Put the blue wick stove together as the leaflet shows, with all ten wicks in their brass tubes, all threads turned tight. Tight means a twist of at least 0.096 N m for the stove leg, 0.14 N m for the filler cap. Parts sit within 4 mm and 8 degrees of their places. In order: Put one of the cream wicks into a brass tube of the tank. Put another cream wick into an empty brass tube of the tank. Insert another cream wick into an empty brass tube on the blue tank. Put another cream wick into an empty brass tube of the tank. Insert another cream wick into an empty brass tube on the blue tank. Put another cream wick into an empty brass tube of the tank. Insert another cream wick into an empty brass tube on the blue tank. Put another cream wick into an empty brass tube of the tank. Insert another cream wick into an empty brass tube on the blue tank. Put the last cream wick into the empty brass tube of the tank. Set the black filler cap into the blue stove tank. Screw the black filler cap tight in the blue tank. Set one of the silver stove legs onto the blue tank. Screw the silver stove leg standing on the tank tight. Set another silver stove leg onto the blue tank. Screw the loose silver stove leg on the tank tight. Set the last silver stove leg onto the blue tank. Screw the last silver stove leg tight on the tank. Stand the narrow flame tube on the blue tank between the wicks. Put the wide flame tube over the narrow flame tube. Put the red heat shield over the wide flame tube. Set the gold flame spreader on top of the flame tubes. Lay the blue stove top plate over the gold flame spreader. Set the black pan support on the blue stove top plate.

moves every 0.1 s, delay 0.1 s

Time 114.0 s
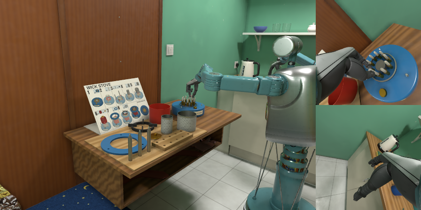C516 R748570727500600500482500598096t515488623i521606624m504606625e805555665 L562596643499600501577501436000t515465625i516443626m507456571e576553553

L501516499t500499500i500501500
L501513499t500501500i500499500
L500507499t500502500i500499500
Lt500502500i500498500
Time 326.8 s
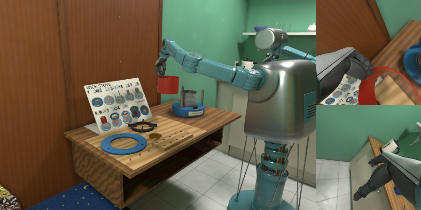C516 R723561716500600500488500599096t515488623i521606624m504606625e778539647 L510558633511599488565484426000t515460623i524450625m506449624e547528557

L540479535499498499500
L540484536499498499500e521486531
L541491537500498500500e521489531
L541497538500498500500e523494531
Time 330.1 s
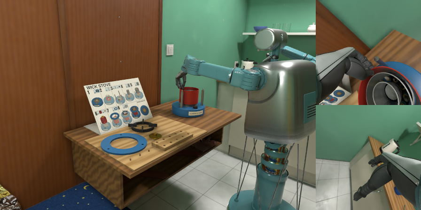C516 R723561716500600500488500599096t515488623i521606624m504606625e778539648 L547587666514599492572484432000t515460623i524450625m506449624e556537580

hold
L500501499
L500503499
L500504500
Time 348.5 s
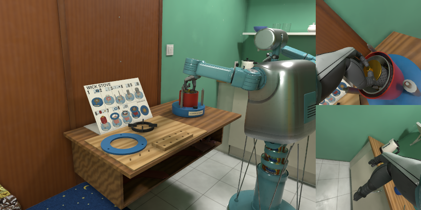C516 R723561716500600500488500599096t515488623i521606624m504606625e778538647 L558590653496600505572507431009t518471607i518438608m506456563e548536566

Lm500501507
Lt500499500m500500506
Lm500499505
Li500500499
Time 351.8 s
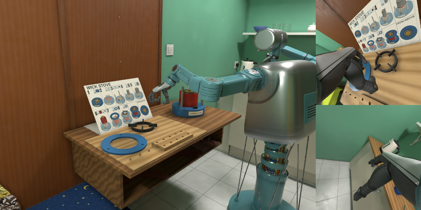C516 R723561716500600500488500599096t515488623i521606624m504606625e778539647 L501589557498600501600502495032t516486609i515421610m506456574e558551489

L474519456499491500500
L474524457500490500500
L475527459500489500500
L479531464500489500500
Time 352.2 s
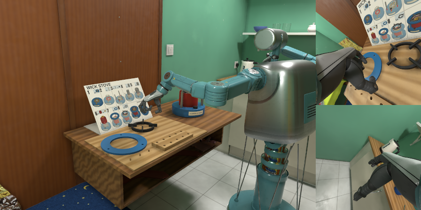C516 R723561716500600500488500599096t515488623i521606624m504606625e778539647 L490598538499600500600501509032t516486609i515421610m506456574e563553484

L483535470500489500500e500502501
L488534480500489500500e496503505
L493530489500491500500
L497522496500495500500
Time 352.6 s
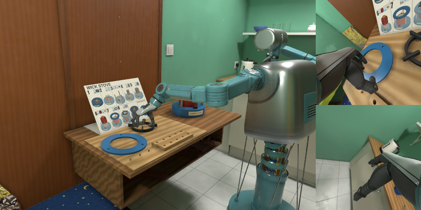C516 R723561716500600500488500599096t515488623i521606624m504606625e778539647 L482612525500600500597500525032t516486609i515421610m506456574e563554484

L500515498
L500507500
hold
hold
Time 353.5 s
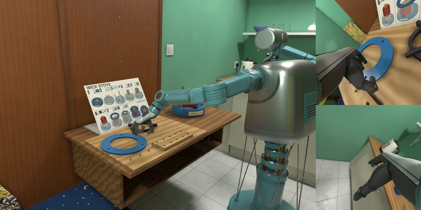C516 R723561716500600500488500599096t515488623i521606624m504606625e778539647 L482621524500600500596500529032t516486609i515421610m506456574e561554486

L499525501t501497498i501502498
L500521500t501495498i501504498
L500514500
L500507499t500495499i500505500
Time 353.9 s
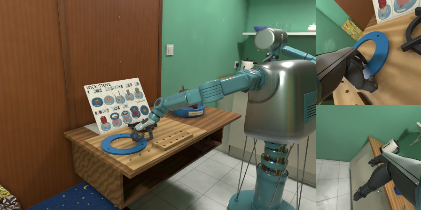C516 R723561716500600500488500599096t515488623i521606624m504606625e778539647 L481631524500600499596500529028t516482607i516424608m506456574e558553489

L500503500t500499500i500501500
Lt501490498i502510497m500500499
Lt502480494i503518492m500500497
Lt503473490i505524488
Lm500500497
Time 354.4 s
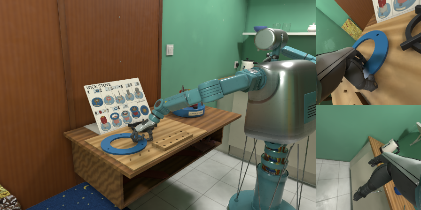C516 R723561716500600500488500599096t515488623i521606624m504606625e778539647 L481631524500600500596500529025t516481606i517426607m506456572e557552490

Lt502473490i504525488m500500497
L500502501500500500500m500500497
Lm500500497
L500502500
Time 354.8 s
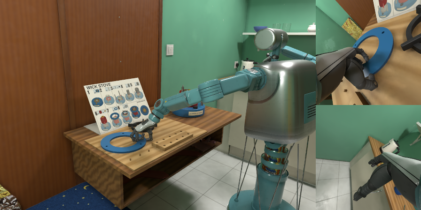C516 R723561716500600500488500599096t515488623i521606624m504606625e778539647 L481631524500600500595500530024t517479607i527426608m506456568e557552490

L500501500t503474490i494525487m500500497
L500493500
L500484499t507474490i498526487m500500497
L500472501500503500500
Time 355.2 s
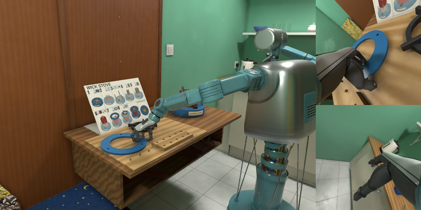C516 R723561716500600500488500599096t515488623i521606624m504606625e778539647 L482630524501600499595500530024t517480607i516425608m506456565e558552490

L501465503500507501500
L504464506500513501500m500499499
L508467510500517501500
L512467517500519502500
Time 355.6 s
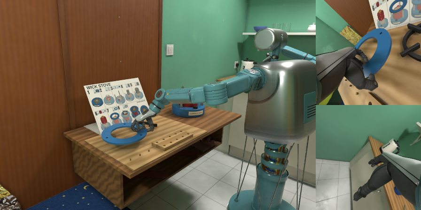C516 R723561716500600500488500599096t515488623i521606624m504606625e778539647 L483616526501600500599499516024t517480607i522426609m506455563e562553485

L515467523500520502500
L519468529500520501500
L523468534501520501500
L526469537501519501500
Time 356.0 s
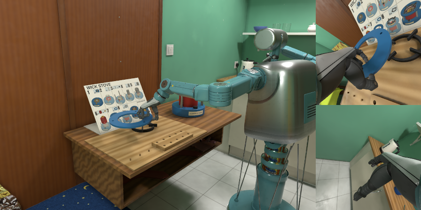C516 R723561716500600500488500599096t515488623i521606624m504606625e778539647 L490603536500600500599500487024t517480607i522426609m506455563e566553481

L527471540501518501500t505473489e498501503
L528473542500518501500e493501507
L528474542501518501500
L529475543501517500500
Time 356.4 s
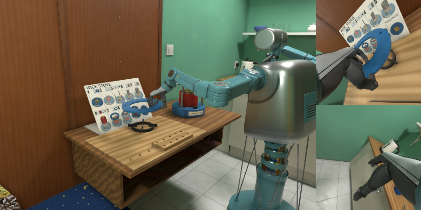C516 R723561716500600500488500599096t515488623i521606624m504606625e778539647 L502591553499600500592501461025t518480607i522426609m506455563e565553482

L530476543501516500500
L530478544501516501500
L530479544501516501500
L530480544501516500500
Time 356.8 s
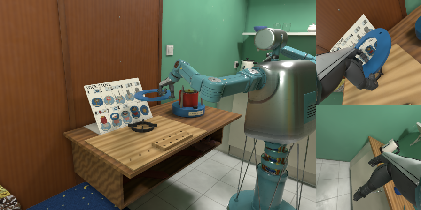C516 R723561716500600500488500599096t515488623i521606624m504606625e778538647 L514581572499600501580501440025t518480607i522426609m506455563e559550488

L530481544501516500500
L530482544502517501500
L531483545502517501500
L531485545502518500500t505473489i499526485
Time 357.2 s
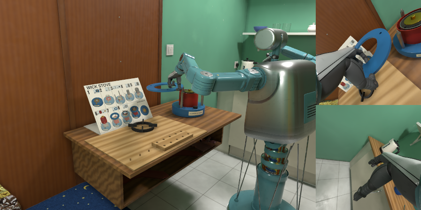C516 R723561716500600500488500599096t515488623i521606624m504606625e778538647 L527574591499600501563502422025t518480607i522426609m506455563e551545499

L531486545501518500500
Re500501500 L530488544501519500500e489485534
L530490543502519500500e492484535
L527493540502519500500
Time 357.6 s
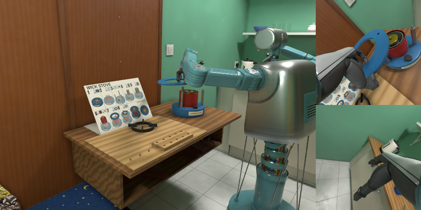C516 R723561716500600500488500599096t515488623i521606624m504606625e778539647 L540569610500600502539501408025t520480607i521426608m506455563e545539514

L525496536502519500500
L521499531502520500500
L518503526502520500500
L513507520502519500500
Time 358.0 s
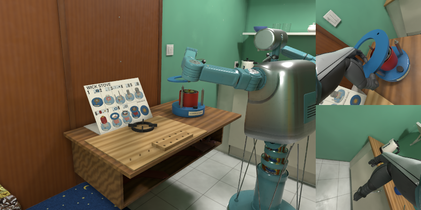C516 R723561716500600500488500599096t515488623i521606624m504606625e778539647 L551568625501600502511502401025t520480607i521426608m506455563e543535528

L509509515502517500500
L505511508502514500500
L503512504502511500500
L501512501501506499500
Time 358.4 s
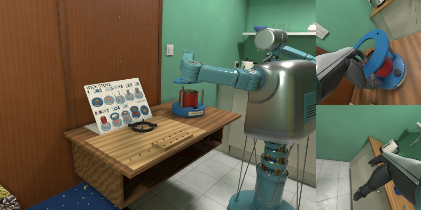C516 R723561716500600500488500599096t515488623i521606624m504606625e778539647 L554572630502600503488503401025t520480607i521426608m506455563e542537534

L501511500
L500506499501500500500e500501498
L500502499502500500500e500499496
Le500499497
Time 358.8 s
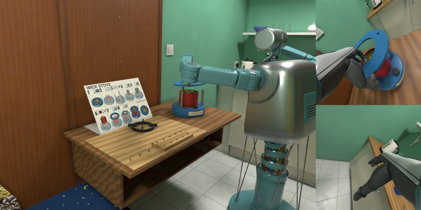C516 R723561716500600500488500599096t515488623i521606624m504606625e778539647 L554576630502600503484503401025t520480607i521426608m506455563e542539535

hold
hold
hold
hold
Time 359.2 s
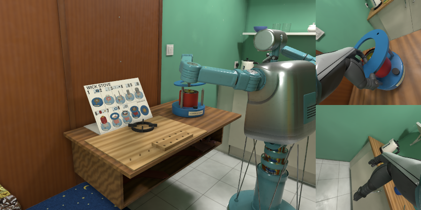C516 R723561716500600500488500599096t515488623i521606624m504606625e778540648 L554576630502600504484504401025t520480607i521426608m506455563e542538534

hold
L500502500501500501500
L500506500502500503500
L499509500502500504500
L499509500501500505500
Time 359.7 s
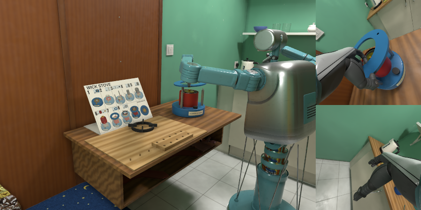C516 R723561716500600500488500599096t515488623i521606624m504606625e778540648 L554578630500600504484504401025t520480607i521426608m506455563e542539534

L500507500501499504500
L500505500501499503500
hold
hold
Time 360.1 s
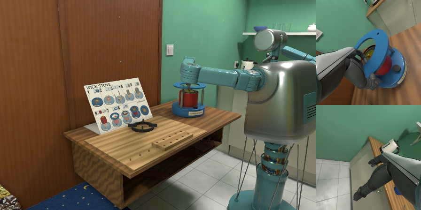C516 R723561716500600500488500599096t515488623i521606624m504606625e778540648 L554581630494600505484504401025t520480607i521426608m506455563e542539534

L500499500
hold
hold
L500501500
L500502500
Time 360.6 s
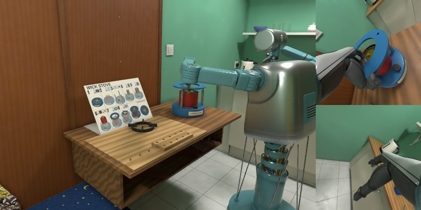C516 R723561716500600500488500599096t515488623i521606624m504606625e778540648 L554581630493600504484503401025t520480607i521426608m506455563e542540534

L500503499501501500500
L500502499
L500501500
L500500500
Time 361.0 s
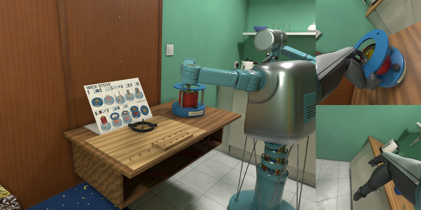C516 R723561716500600500488500599096t515488623i521606624m504606625e778540648 L554583630493600505484503401025t520480607i521426608m506455563e542540533

L500503500
L500505500
L500507500
L500507500
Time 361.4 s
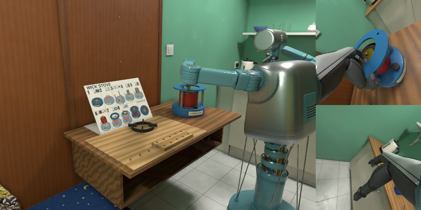C516 R723561716500600500488500599096t515488623i521606624m504606625e778540648 L553585630493600505484503401025t520480607i521426608m506455563e542541533

L500507500t505473489
L500505500
L500503500
hold
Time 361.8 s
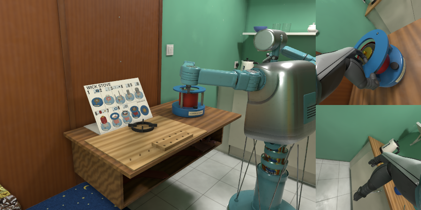C516 R723561716500600500488500599096t515488623i521606624m504606625e778540648 L554588630493600505483504401025t521480607i521426608m506455563e541542533

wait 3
L500501499t502486496i499515494
Lt499500500i500501500
Lt500501500i501499500
Lt500502500i501498500
Lt499502500i500498500
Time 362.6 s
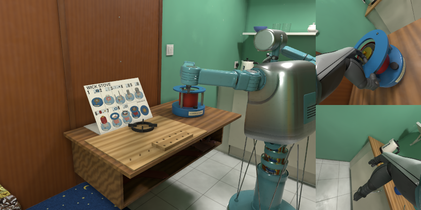C516 R723561716500600500488500599096t515488623i521606624m504606625e778540648 L554588630493600505483504401027t521481607i520424609m506455563e541542533

Lt499503500i500498500
Lt498508506i498493507m500501504
Lt497506506i496494506m500500506
Lt496504504i496497503m500500506
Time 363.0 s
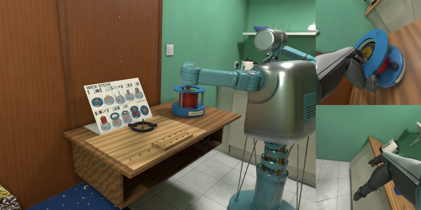C516 R723561716500600500488500599096t515488623i521606624m504606625e778540648 L554588630494600505484504401033t520485609i520420611m506455564e541542533

Li497500499m500500506
Lt498500500i498501499m500501505
Lm500501504
Lt499500500
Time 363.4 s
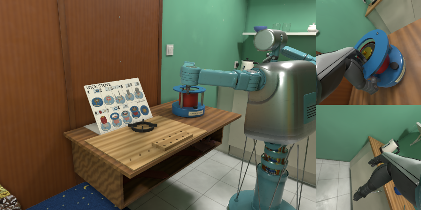C516 R723561716500600500488500599096t515488623i521606624m504606625e778540648 L554588630494600505484504401038t516489613i516417614m506456572e541542533

hold
hold
L500493500
L500486500
L500480501
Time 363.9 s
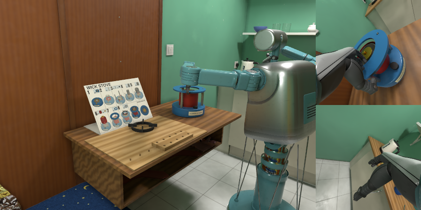C516 R723561716500600500488500599096t515488623i521606624m504606625e778540648 L554587630494600505484504401037t515489613i515418613m506457574e541542533

L500478500e501490501
L500482500e501491500
L500488500
hold
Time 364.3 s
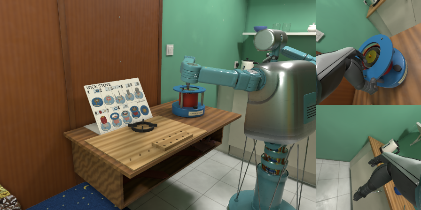C516 R723561716500600500488500599096t515488623i521606624m504606625e778540648 L554579630494600505484504401037t515489613i515418613m506457574e542539533

hold
hold
Lt500500501i500499502m500500501
Lt501504506i501494507m499499512
Lt503512510i503485511m498488533
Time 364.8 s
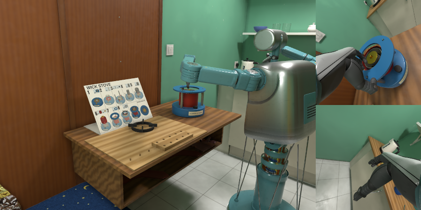C516 R723561716500600500488500599096t515488623i521606624m504606625e778540648 L554577630494600505484504401038t515489613i515417615m506457575e542538533

Lt498519509i506481508m499458546
Lt498517504i507488504m501446537
Lt501510501i506496501m502452516
Lt500505499i503498499m502473502
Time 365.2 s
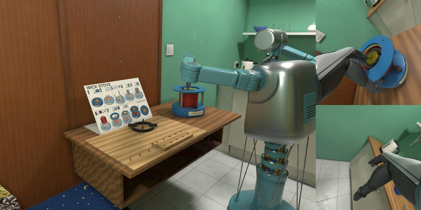C516 R723561716500600500488500599096t515488623i521606624m504606625e778540648 L554577630494600505484504401090t515509623i522396625m505412626e542538533

hold
hold
hold
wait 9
L496495496499499500500t500489502i500502500m500505500
